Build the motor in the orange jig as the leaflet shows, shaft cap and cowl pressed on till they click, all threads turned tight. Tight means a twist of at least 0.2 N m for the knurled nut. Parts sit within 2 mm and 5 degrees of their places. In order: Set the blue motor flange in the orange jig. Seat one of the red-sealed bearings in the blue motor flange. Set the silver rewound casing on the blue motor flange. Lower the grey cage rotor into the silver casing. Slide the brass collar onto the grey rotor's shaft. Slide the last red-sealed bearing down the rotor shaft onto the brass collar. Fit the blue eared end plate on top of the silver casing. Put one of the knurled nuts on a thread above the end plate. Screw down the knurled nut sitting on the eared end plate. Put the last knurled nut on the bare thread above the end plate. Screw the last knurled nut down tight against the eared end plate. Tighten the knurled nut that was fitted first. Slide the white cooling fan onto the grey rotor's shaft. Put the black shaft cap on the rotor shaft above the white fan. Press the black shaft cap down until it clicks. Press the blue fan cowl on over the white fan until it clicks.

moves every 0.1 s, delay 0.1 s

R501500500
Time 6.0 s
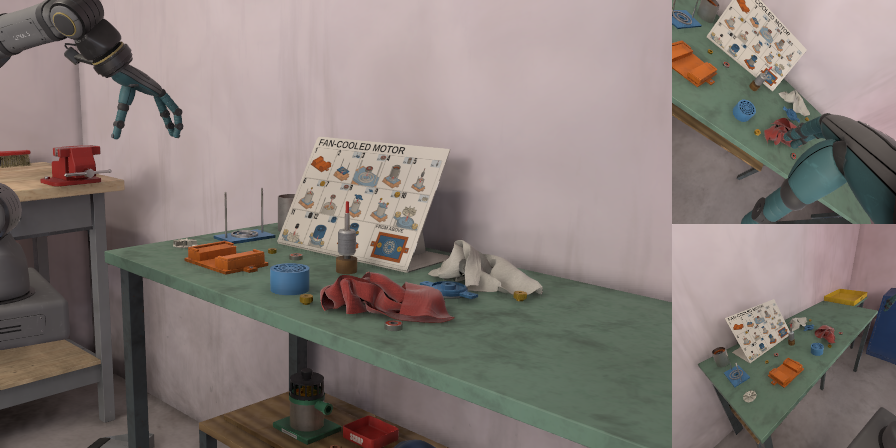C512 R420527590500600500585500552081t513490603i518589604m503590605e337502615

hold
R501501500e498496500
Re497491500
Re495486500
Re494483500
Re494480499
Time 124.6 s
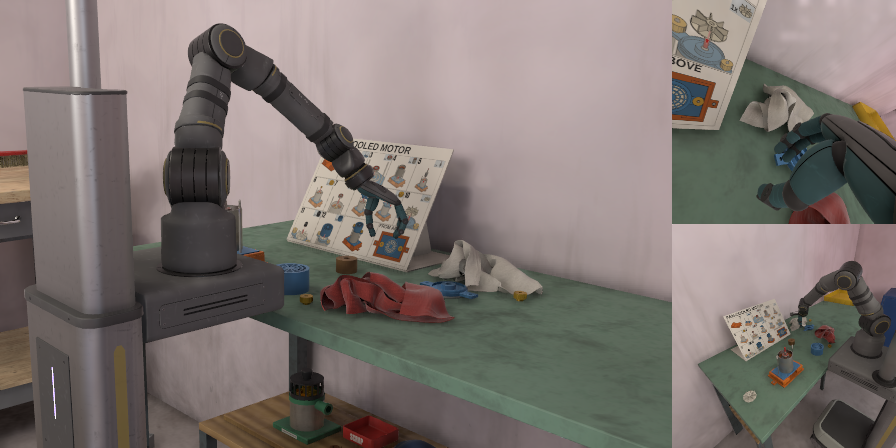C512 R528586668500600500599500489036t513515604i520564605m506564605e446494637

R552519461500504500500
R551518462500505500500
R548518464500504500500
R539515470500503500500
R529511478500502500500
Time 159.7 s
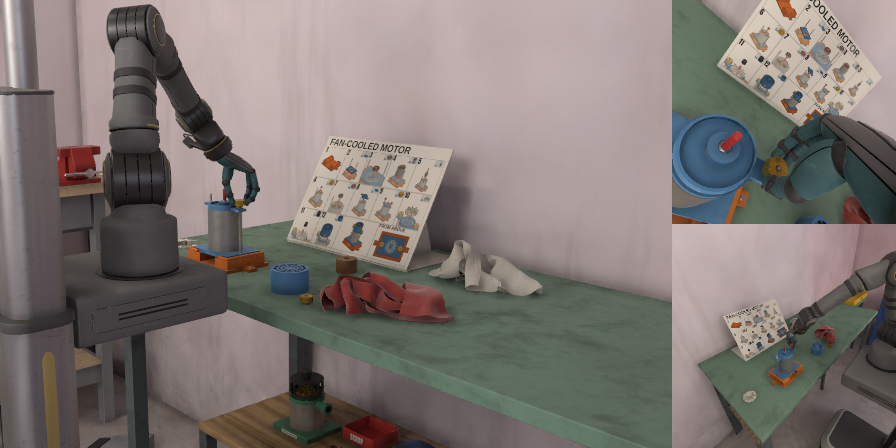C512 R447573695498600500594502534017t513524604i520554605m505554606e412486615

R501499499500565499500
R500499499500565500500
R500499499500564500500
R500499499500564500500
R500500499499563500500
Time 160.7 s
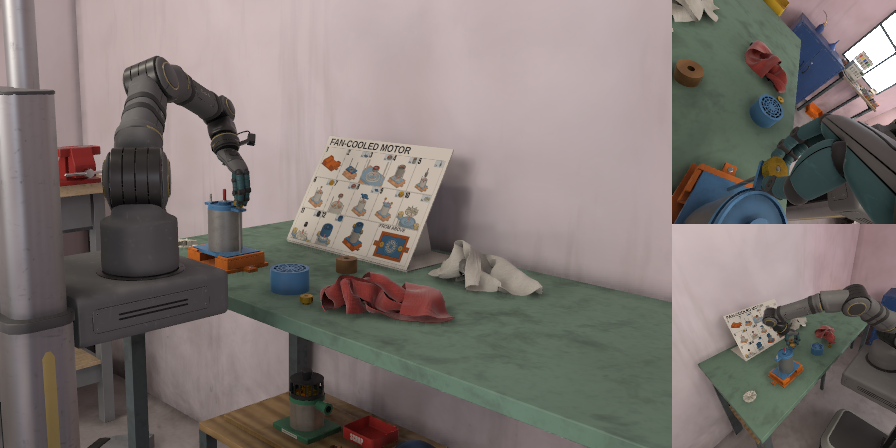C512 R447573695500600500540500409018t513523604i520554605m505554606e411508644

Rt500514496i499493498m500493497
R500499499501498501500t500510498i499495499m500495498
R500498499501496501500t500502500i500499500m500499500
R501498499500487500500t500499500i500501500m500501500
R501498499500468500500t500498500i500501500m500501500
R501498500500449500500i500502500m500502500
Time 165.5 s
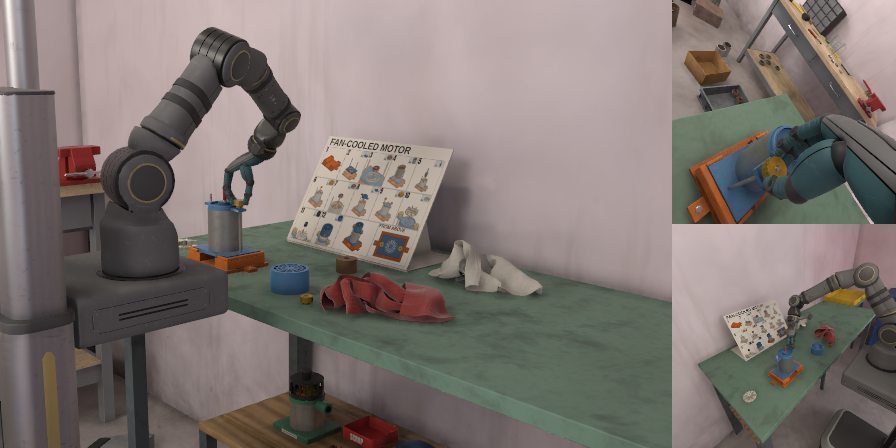C512 R447573695501600499418501557018t512524605i521554605m505555605e448496616

R501500500500565500500
R502499500500561500500
R502499500500553500500
R502500500500545500500
R502500500500540499500
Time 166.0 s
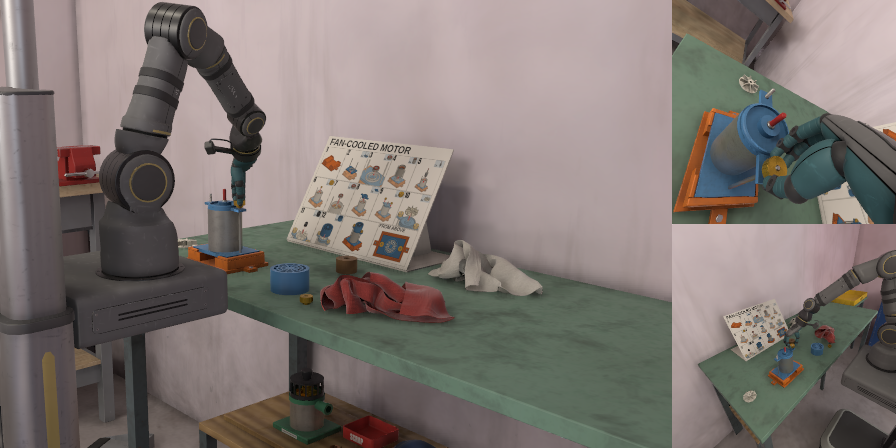C512 R447573694500600498493502600017t512525605i521554605m505555605e431485607

R501500500501538499500
R501499500501536500500
R501499500501535501500e477499505
R501499500501537500500
R502499500500545499500
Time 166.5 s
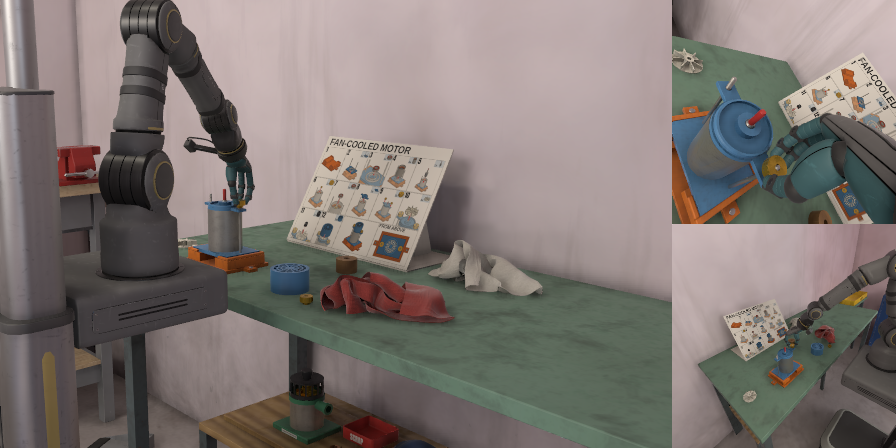C512 R447573694498600498545502589017t512525604i521555605m505555605e420483607

R502499501501552499500e478506519
R503499501501559498500t504515495i497490497
R503498501501563498500
R503499500501565499500
R502499500500566499500
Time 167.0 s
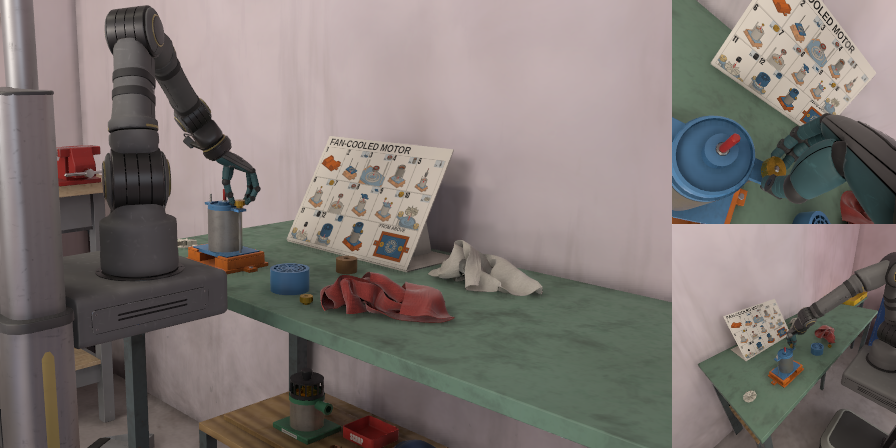C512 R447573695499600500595501530018t514523605i520554605m505554605e411486616

R501499499500566500500t502518494i499493498m500496498
R501499499500566500500
R501499499500566500500
R501499499500563500500
R501499499500546501500
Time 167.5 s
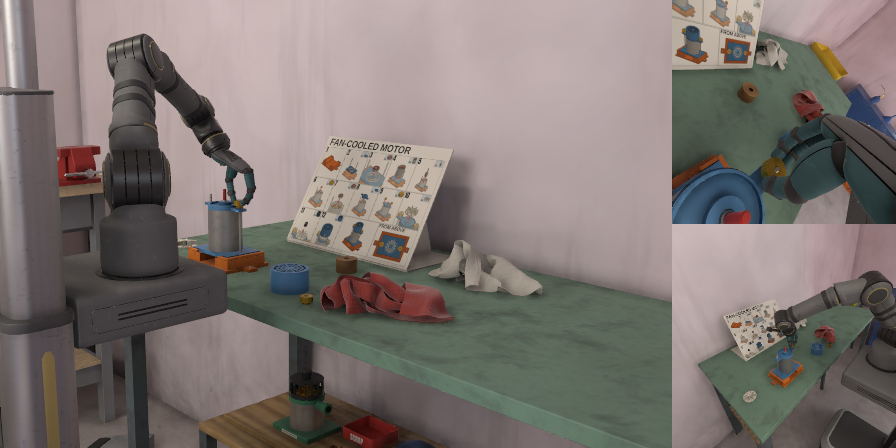C512 R447573695500600501578500438018t512524605i520554605m505554605e407498635

hold
hold
hold
R502499499500501501500
hold
hold
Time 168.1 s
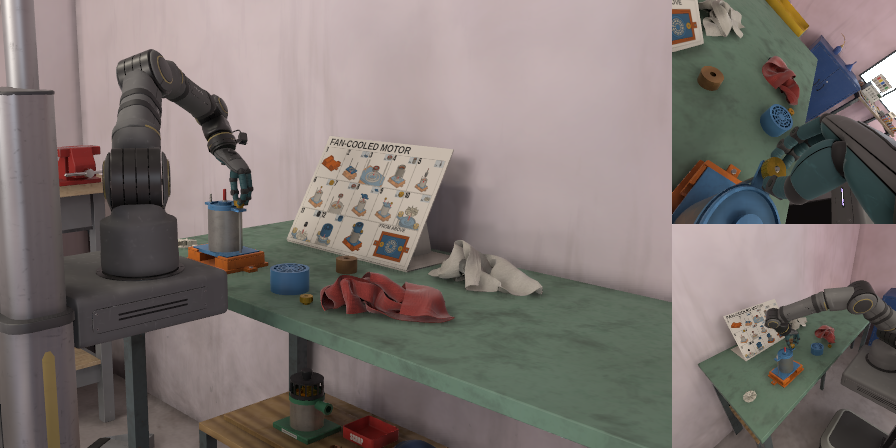C512 R447573695501600501556500417018t512524604i520554605m505554605e409505642

R501499498500497501500t502510498i499496499m500497499
R502499498500491501500t500501500i500499500m500499500
R502499499500473501500t500499500i500501500m500501500
R502499499500455501500t500499500i500502500m500502500
R501500499500441501500t500500499i500503500m500503500
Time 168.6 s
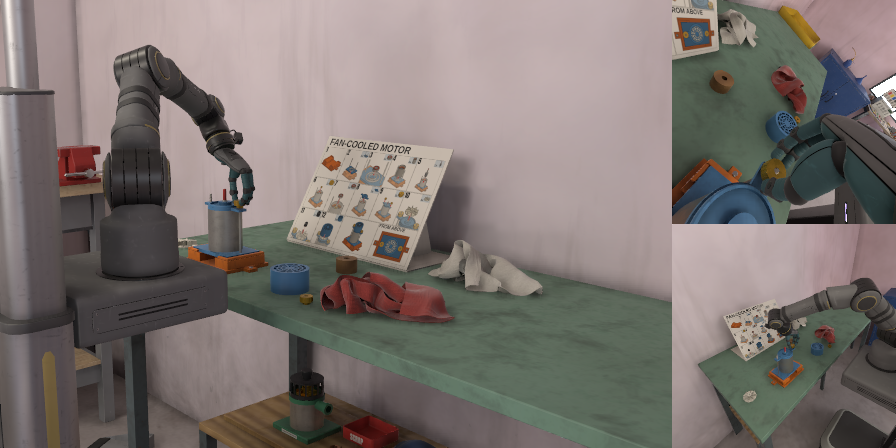C512 R448573695500600501570501428022t512521605i520554605m505555605e408503640

R500500499499436501500t500499499i500503500m500503500
R499500499499434501500t500499499i500503500
R499500500500434500500
R499500500500434500500
R499500499500435501500
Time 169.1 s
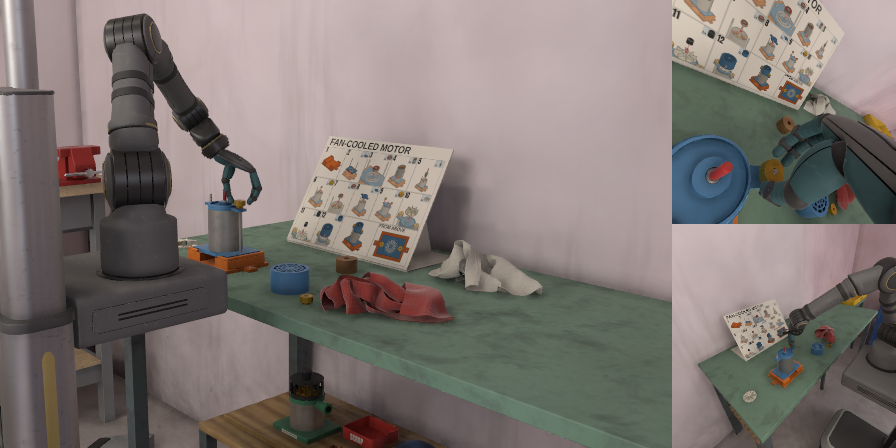C512 R448573695499600500599501514027t512519604i520559605m505558605e409489622

R500500499500440501500
R500500499500445501500i500501500m500501500
R500500500501451500500
R501499500501457500500m501501500
R502499500501462500500e521498492
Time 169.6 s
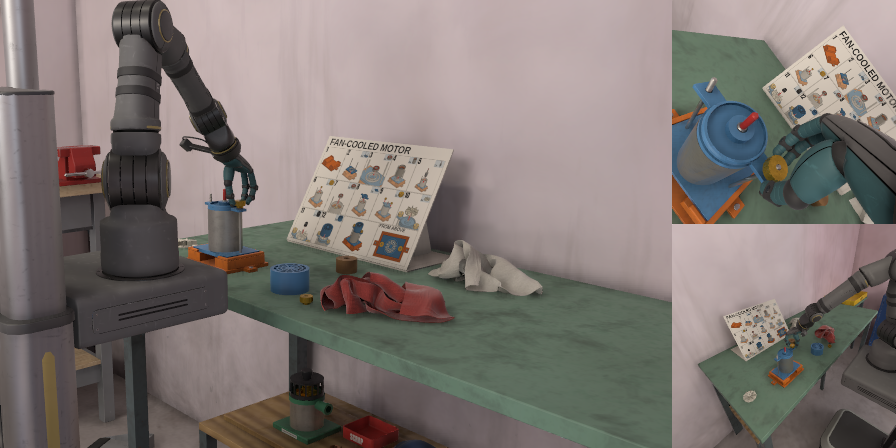C512 R447573694499600498555502583028t512519604i520560605m505559605e416484609

R503498500500465500500
R502499500500464500500
R501499501501460500500
R500498501501457501500
R501498501501451501500
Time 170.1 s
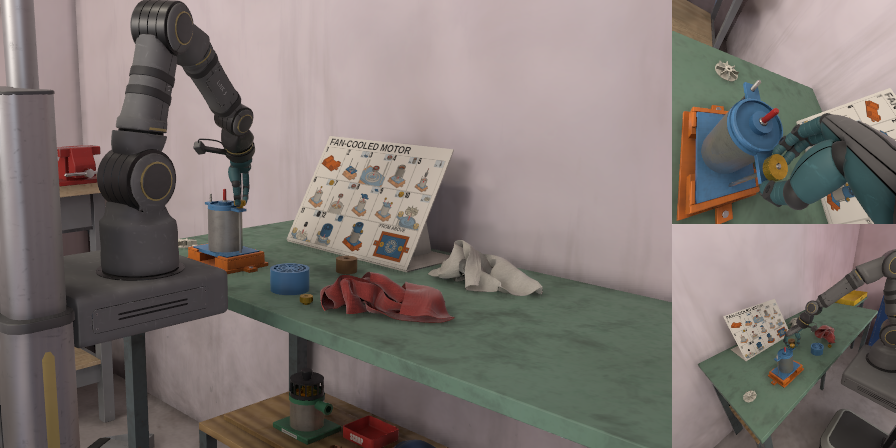C512 R447573694500600498504502600028t512519604i520560605m506559605e425483607

R501498501501444501500e540515512
R501499501501438501500
R502499500501435501500
R502500499500434501500
R502500498500434500500
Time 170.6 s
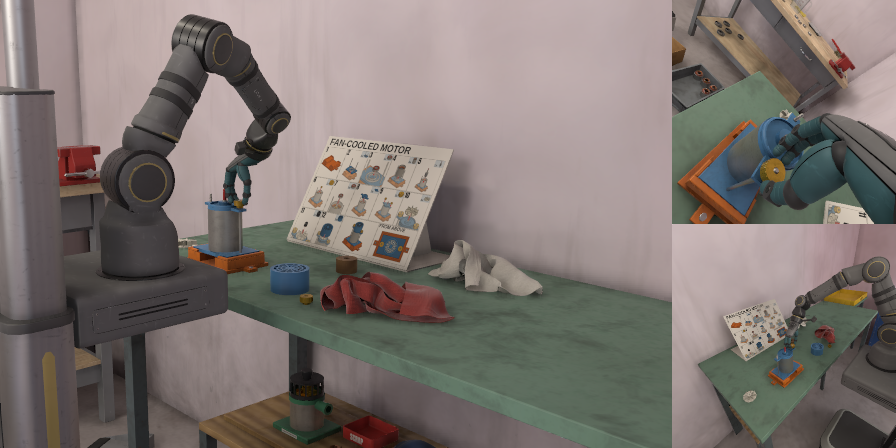C512 R447573695501600499427501568028t512519604i520560605m506559605e441490613

R502500499500435500500
R502500499500435500500
R501500499499447500500
R501500499499467500500
hold
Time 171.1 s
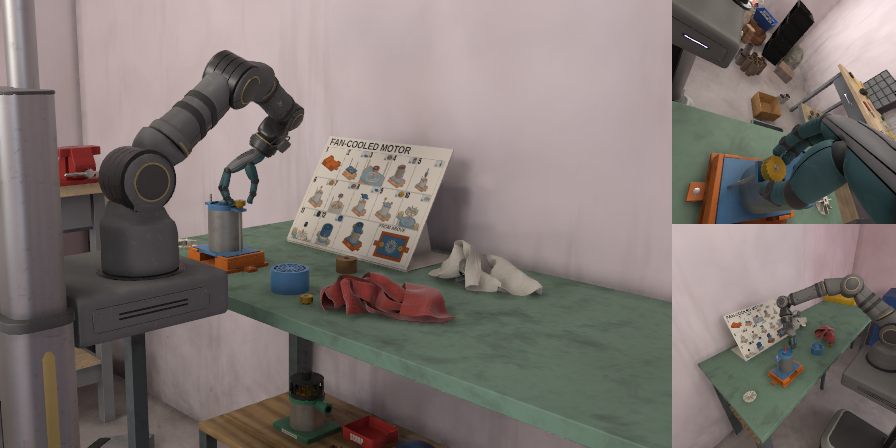C512 R447573695501600500401501484028t512519604i520560605m506559605e451506628

hold
hold
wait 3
R499499499
hold
hold
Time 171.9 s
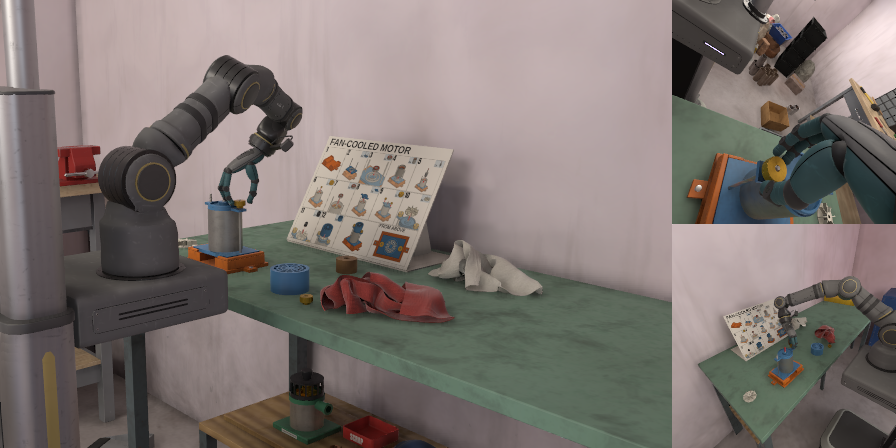C512 R447573695501600500403501477028t512519604i520560605m506559605e451508630

hold
hold
R501500499500502500500t500504500i500495500m500495500
R501500499500504500500
R501500499500507500500i500494500m500495500
R501499500500512500500t500500501i500494500m499500500
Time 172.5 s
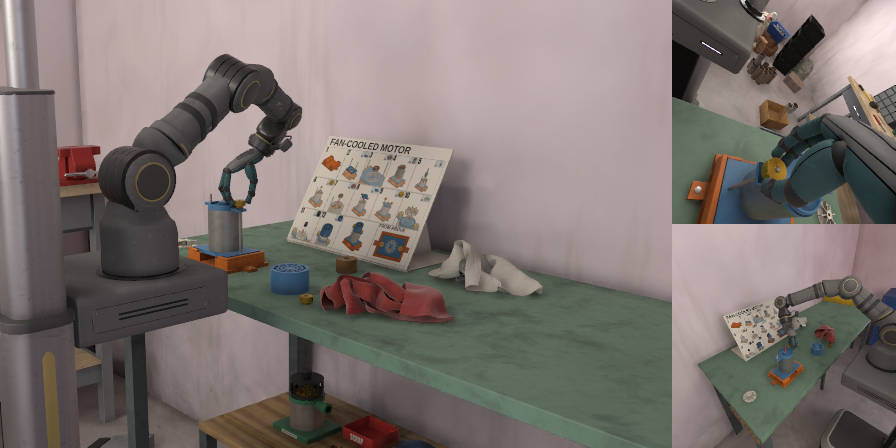C512 R447573695501600500402501480022t512521604i520556606m506556605e451508630

R501499500500529500500i500499500m500499500
R501499500501546500500t501506499i499498499m500497499
R501499499501558500500t501512497i499494498m500494498
R501499499501563500500t502515495i499492497m500492497
R500499499500564501500t502512497i499493498m500494498
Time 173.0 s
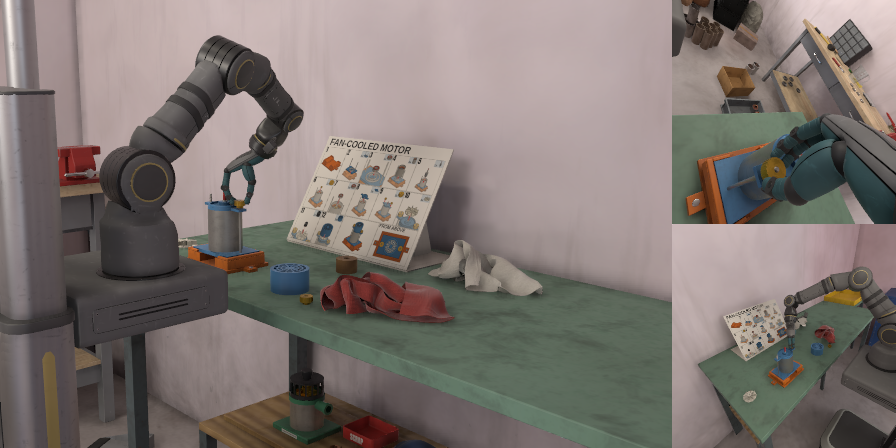C512 R447573695501600499406502535018t512523604i520554605m505554605e450499621

R500499499500565501500t502513496m499494497
R501499499500565500500i498493498m499493497
R501499499500563500500t503514496
R501499499501556499500
R501500499500548499500
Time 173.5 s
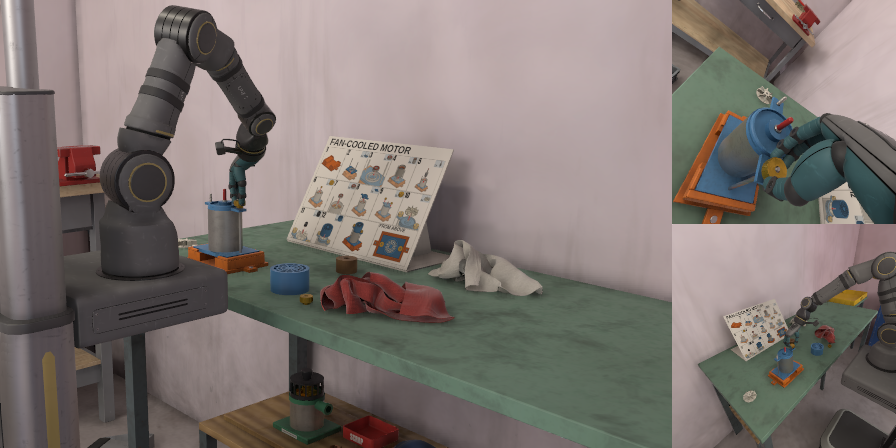C512 R447573695500600498474502597017t512524604i520554605m505554605e435486609

R501500499500543499500
R501499499500539500500
R500499499501536500500e473498502
R500499499501534500500
R500499499500535499500t501512497i499490497
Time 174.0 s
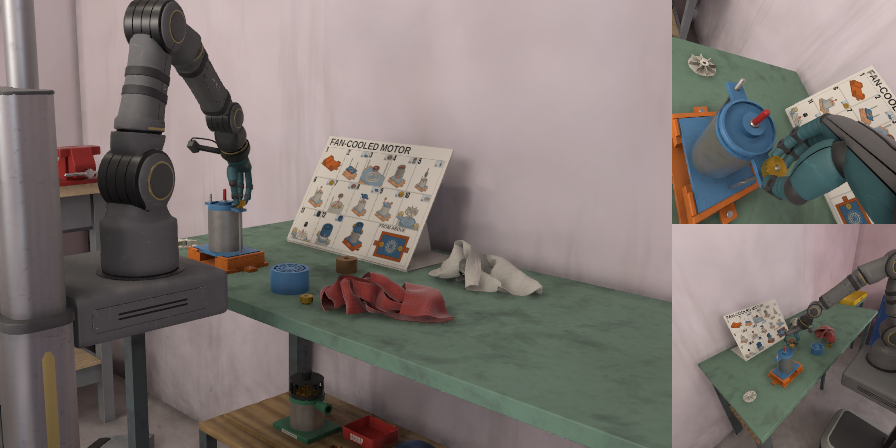C512 R447573695499600499534502594017t513525604i520555606m505554605e422483607

R501499500500542499500
R501499500500548498500
R502498500500554498500e478508524
R502498500499559497500
R501498500499562498500
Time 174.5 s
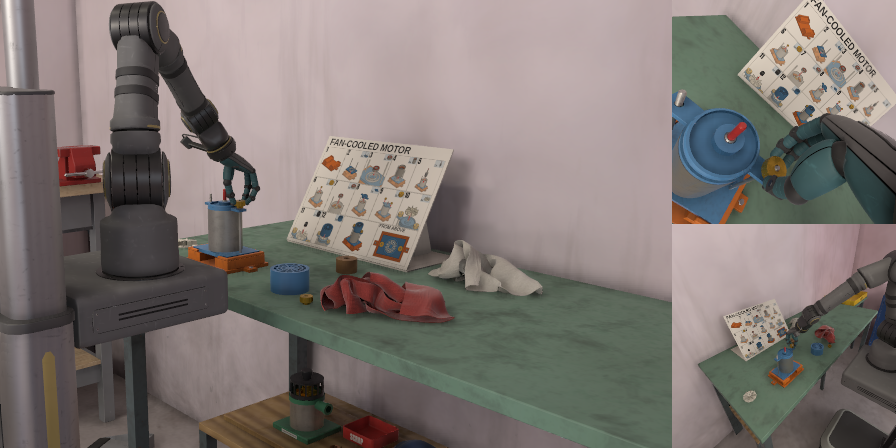C512 R447573695497600500585502552017t512524604i521554605m505554605e414484612

R501499500499564498500
R501499499500565499500
R501499499500565499500
R500499499500564499500t501514496i498493498m500495498
R500499499499564500500
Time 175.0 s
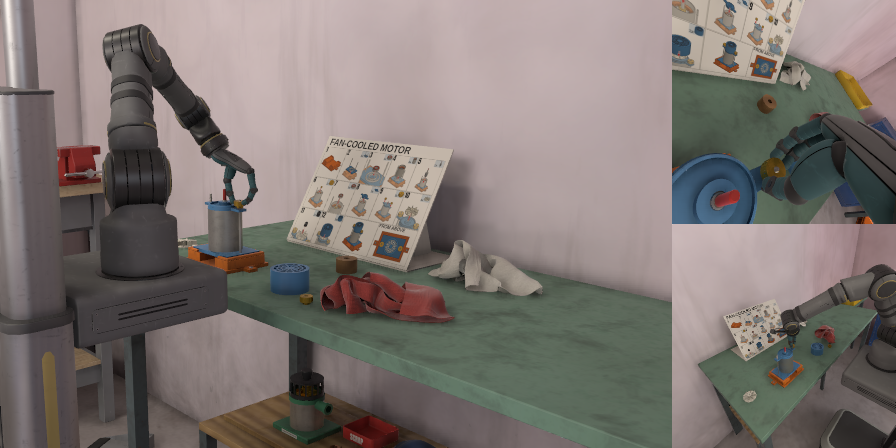C512 R447573695499600501592501460017t512523605i521553605m505553605e406494629

R500499499499550500500
R500499499499530500500
hold
hold
hold
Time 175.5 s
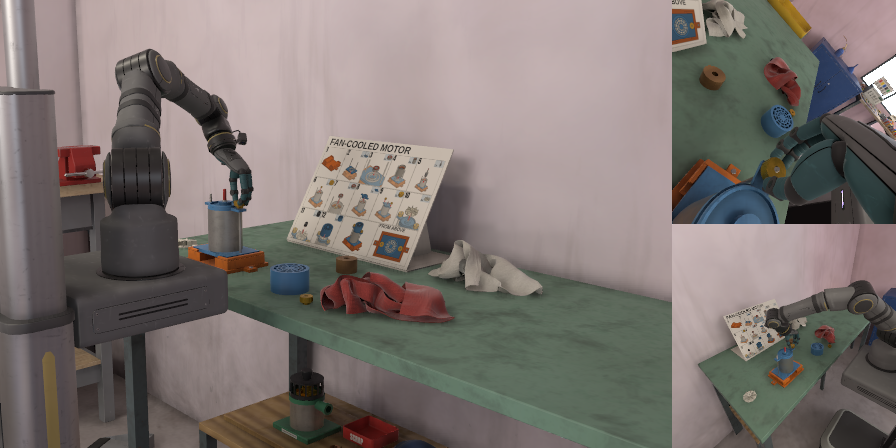C512 R447573695500600501557501418018t511523604i520553605m505554605e409505642

Rt502513496
R501499499500497500500t501506498i499496499m500497499
R501499499500491500500t500499500i500501500m500501500
R501499499501473500500
R501499499500455500500t500499500i500502500m500502500
R500499499500441501500t500498500i500502500m500502500
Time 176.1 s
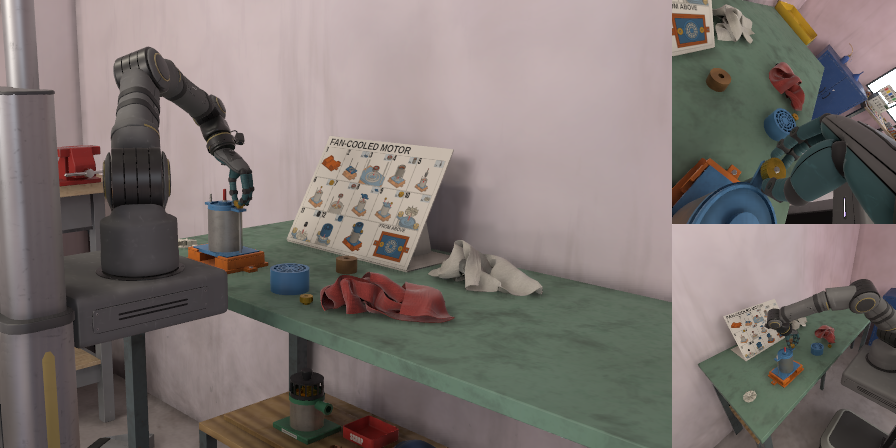C512 R447573695500600501566501425021t512522604i520555606m505555605e408503640

R500499499500436500500t499497500i500504500m500503500
R500500499500435500500t499497500
R500500499500435500500t500499500i500503500m500502500
R500500500500435500500
R500500500500435500500t501501500
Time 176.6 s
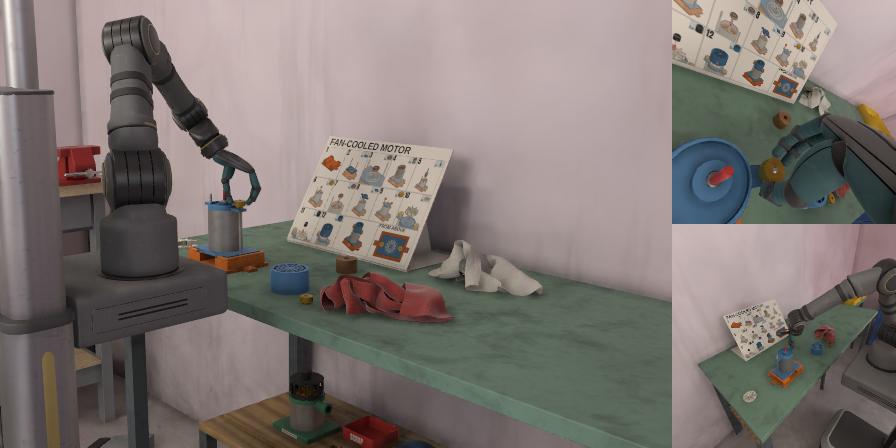C512 R447573695499600500600501506028t511518605i520559606m505558605e408489622

R500500500500441500500m500501500
R500500499500447501500
R500500500500452501500
R501499500501458501500
R502499500501463500500e522499491
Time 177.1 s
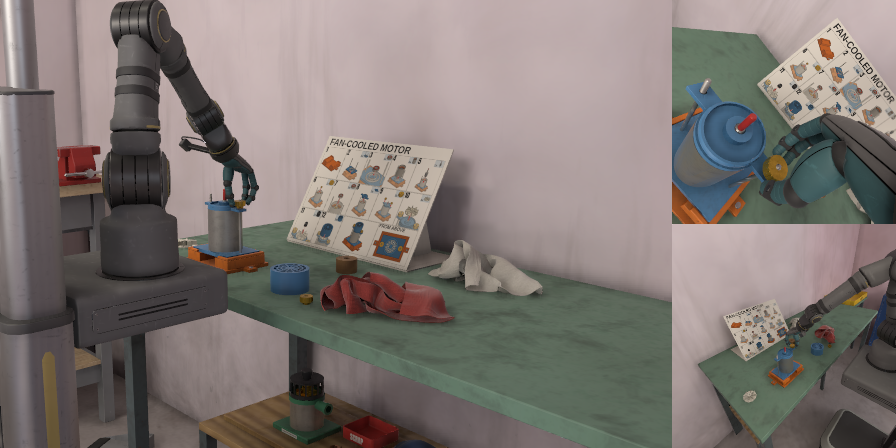C512 R447574694499600498560502580028t512519605i520560606m505560605e416483609

R502499500501466500500
R502499500500464500500
R502499501500460500500
R501498501501457500500
R500498501502452501500
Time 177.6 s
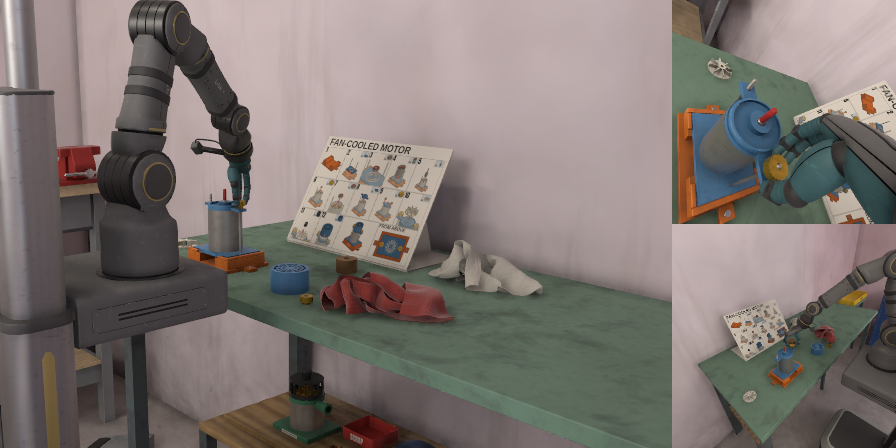C512 R447574694500600497511503599028t512519605i520560606m505560605e425484607

R500498501501445501500
R501499501501439501500
R502500500501435501500
R503501499500434501500
R502501499500435500500
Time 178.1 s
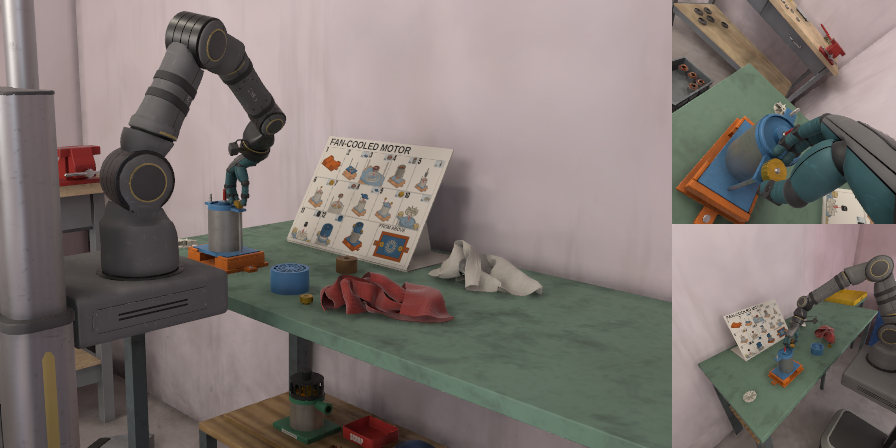C512 R447573695501600499435501576028t512519605i520560606m505560605e441490613

R502501499500435500500
R501500498500435500500
R501500498499445500500
R501500499499466500500
R501500499499485500500
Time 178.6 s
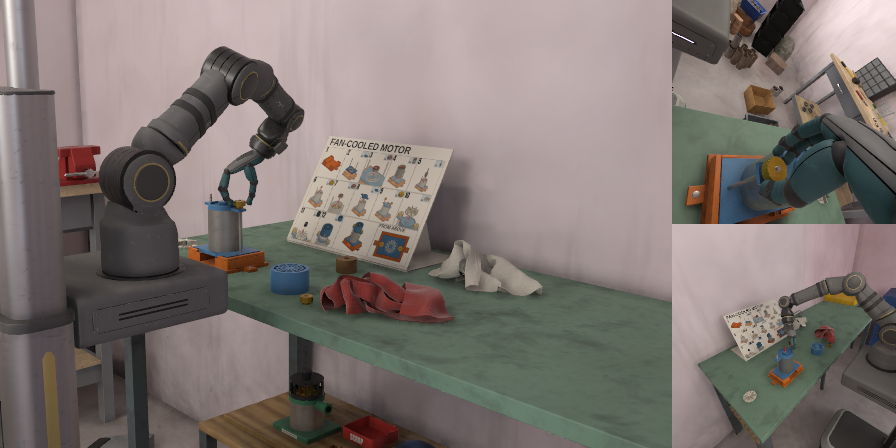C512 R447574695501600500400501491028t512519605i520560606m505560605e451506628

R501499499
hold
R500499499500500500500
Rt500503500i500497500m500498500
R500499499500502500500t500505500i500494500m500496500
R501500500500504500500t500505500i500494500m500496500
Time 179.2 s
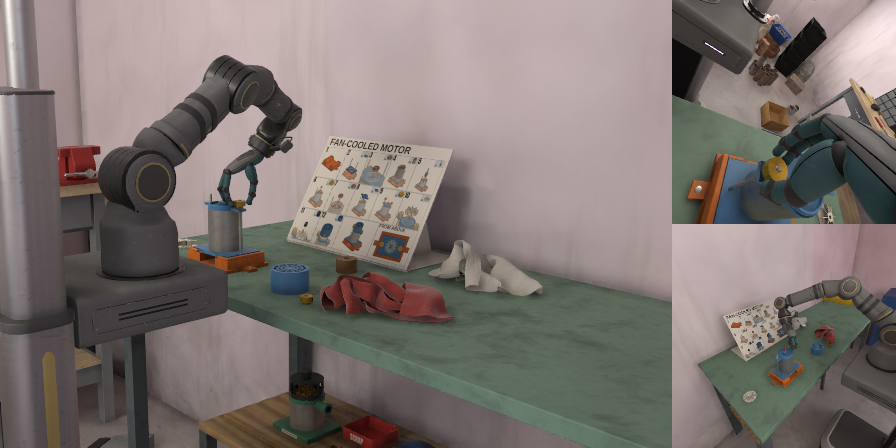C512 R447574695501600500403501477027t512520605i520559606m505559605e451508630

R501500500500507500500t500505500i500494500m500496500
R500500500500511500500t500499500i500498500m500495500
R500499499500526500500t501505499i499496499m500498500
R500499500501544500500t501512497i499494498m500497498
R501499499501557500500t502518494i498492497m500495497
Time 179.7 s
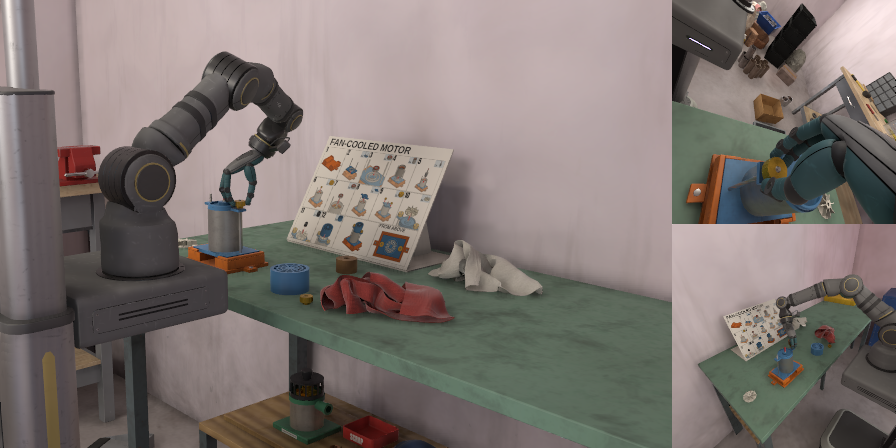C512 R447574695501600499400501492020t512522605i520554606m505555606e451506628

R501499499501563500500
R500499500500564500500t503517495i498490497m500493498
R500499500500565500500
R501499500500565500500
R501499499500564500500
